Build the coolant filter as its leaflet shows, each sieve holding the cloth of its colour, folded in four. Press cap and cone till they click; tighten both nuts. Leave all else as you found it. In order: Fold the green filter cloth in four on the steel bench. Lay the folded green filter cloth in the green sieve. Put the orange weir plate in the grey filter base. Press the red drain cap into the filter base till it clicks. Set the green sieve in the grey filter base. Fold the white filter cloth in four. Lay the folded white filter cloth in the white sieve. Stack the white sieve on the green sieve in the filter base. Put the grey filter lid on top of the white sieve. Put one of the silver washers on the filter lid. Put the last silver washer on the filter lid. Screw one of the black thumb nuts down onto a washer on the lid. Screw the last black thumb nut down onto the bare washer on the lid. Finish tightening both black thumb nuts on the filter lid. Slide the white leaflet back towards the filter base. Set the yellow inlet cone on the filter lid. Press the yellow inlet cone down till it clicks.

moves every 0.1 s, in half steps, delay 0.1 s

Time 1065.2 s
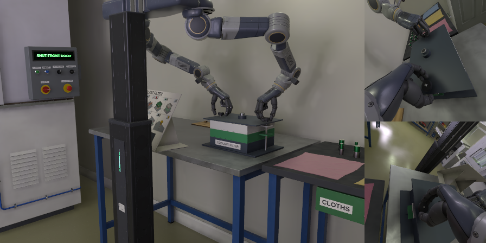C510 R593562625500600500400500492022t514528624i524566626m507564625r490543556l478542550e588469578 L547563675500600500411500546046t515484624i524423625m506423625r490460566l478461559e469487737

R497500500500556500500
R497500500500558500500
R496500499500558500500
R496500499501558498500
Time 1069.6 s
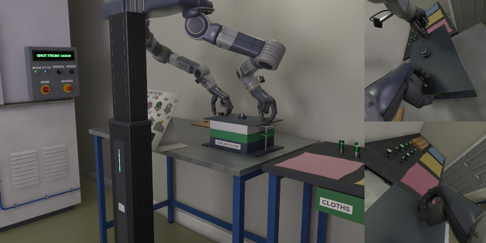C510 R593563625500600500568500427022t515528624i524566625m506564625r490543556l478542550e580494570 L547563675500600500411500546046t515484624i524423625m506423625r490460566l478461559e469487737

hold
Rt504522493i498488497m499490496
Rt502509498i499496499m500496499
Rt500499500i500501500m500501500
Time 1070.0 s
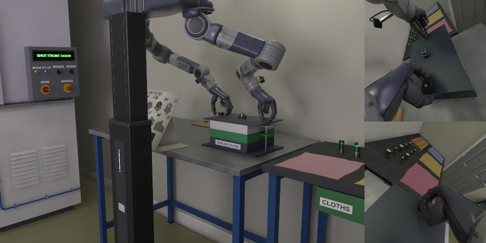C510 R593563625500600499568500427022t516528624i524566625m506564625r490543556l478542550e580494571 L547563675500600500411500546046t515484624i524423625m506423625r490460566l478461559e469487737

Rt500498500i500502500m501502500
Rt500497500i500503500m500503500
Rt500496500i500503500m500504500
Rt500490500i500509500m500511500r500499502l500499501
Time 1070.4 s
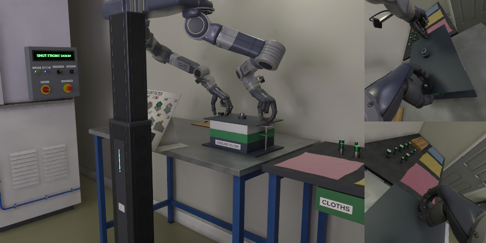C510 R593563625500600500568500427027t515526624i524569626m506567625r490543556l478542550e580494571 L547563675500600500411500546046t515484624i524423625m506423625r490460566l478461559e469487737

Rt500492500i500507500m500511499r500498506l501498505
Rm500507500r500498504l500498504
Rm500501500r500497504l501499506
Rr500499505
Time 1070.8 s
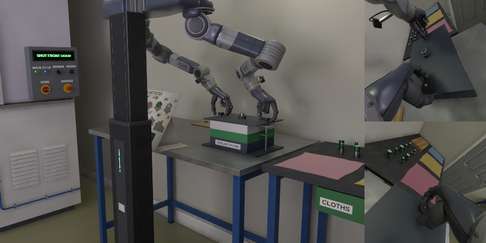C510 R593563625500600500568500427045t515517624i524576626m506578625r490541560l478540554e580494571 L547563675500600500411500546046t515484624i524423625m506423625r490460566l478461559e469487737

Ri499500500l501500504
Rl500500502
Rr500500502
Rr500500501l500500501
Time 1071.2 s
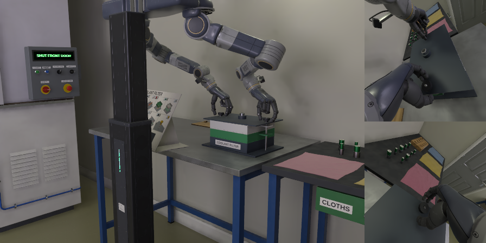C510 R593563625500600500568500427045t515516624i523577626m506577625r490540566l478539559e580494571 L547563675500600500411500546046t515484624i524423625m506423625r490460566l478461559e469487737

R497500500500498500500
R498500499500476500500
R498498499500450500500e505464474
R496498499500436500500
R496498499500434500500e502450461
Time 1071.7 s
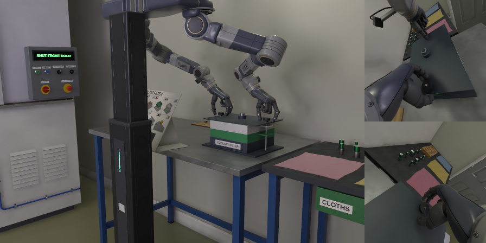C510 R593563625500600499588500452045t515516624i523577626m506577625r490540566l478539560e581487566 L547563675500600500411500546046t515484624i524423625m506423625r490460566l478461559e469487737

R498498499502434501500
R498498499502434501500e495442461
R497498500501434498500
R497498500501436498500e492440465
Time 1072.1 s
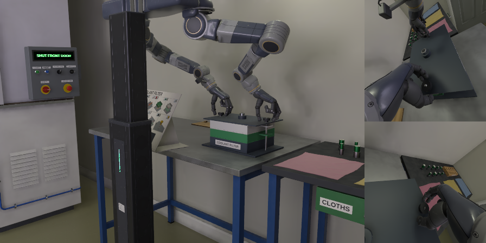C510 R593563625500600500600500495045t515516624i523577626m506577625r490540566l478539560e580478559 L547563675500600500411500546046t515484624i524423625m506423625r490460566l478461559e469487737

R496498499500436500500e486448463
R496498499500434500500e476462456
R497498500502434501500
R500498500502436501500
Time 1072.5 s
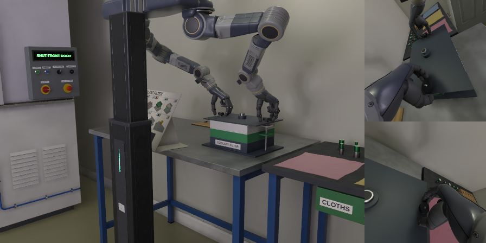C510 R593563625500600499590500544045t515516624i523577626m506577625r490540566l478539560e577467550 L547563675500600500411500546046t515484624i524422625m506423625r490460566l478461559e469487737

R498498499502436501500
R497498500502434501500
R499498502501434498500
R499498502501436498500
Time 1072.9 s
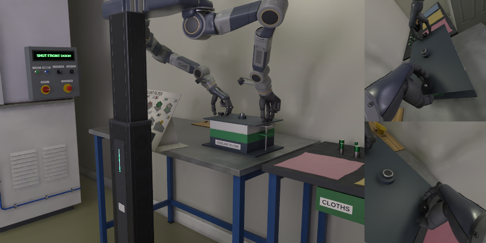C510 R593563625500600499558500582045t515516624i523577626m506577625r490540566l478539560e575456549 L547563675500600500411500546046t515484624i524422625m506423625r490460566l478461559e469487737

R497498500502436501500
R496496502500434503500e513482528
R496498502499434502500
R496498499500436500500
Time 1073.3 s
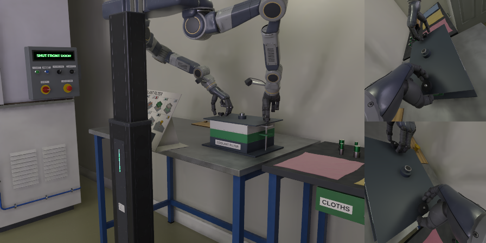C510 R593563625500600499505501600045t515516624i523577626m506577625r490540566l478539560e578450555 L547563675500600500411500546046t515484624i524423625m506423625r490460566l478461559e469487737

R496498502502436501500e514516518
R496498502502434501500e513532513
R496498502500434500500e513546510
R496498499500436500500e509548507
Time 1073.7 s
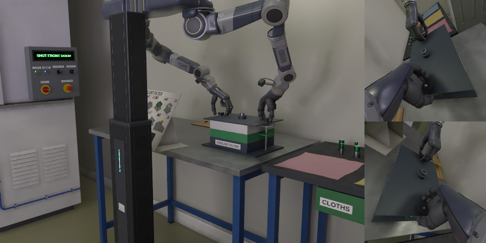C510 R593563625500600500462500592045t515516624i523577626m506577625r490540566l478539560e580454557 L547563675500600500411500546046t515484624i524423625m506423625r490460566l478461559e469487737

R496500499499436502500e514546521
R497500500499434502500
R497498500500434500500
R496498502500436500500e518526545 Le503496500
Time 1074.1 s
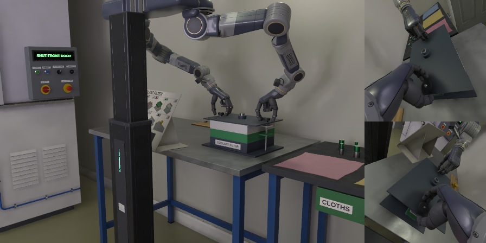C510 R593563625500600500422500562045t515516624i523577626m506577625r490540566l478539560e583463561 L547563674500600500411500546046t515484624i524422625m506423625r490460566l478461559e469487737

R496498502498436499500
R496498499498434499500
R496498499500434500500
R497498500500436500500
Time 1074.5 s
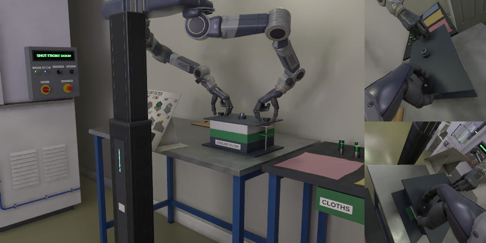C510 R593563625500600501401500511045t515516624i523577626m506577625r490540566l478539560e587466575 L547563675500600500411500546046t515484624i524423625m506423625r490460566l478461559e469486737

R497498500498436499500
R497498500498434499500e507512549
R497500500498434499500e503518535
R496500499500438500500
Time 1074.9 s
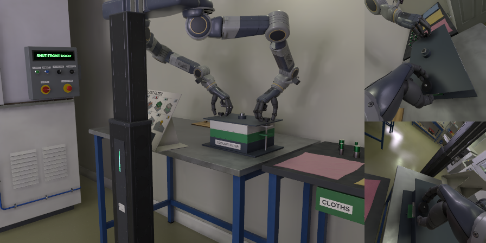C510 R593563625500600500406500467045t515516624i523577626m506577625r490540566l478539560e589467583 L547563675500600500411500546046t515484624i524422625m506423625r490460566l478461559e469486737

R496498499500460500500
R497498500
hold
hold
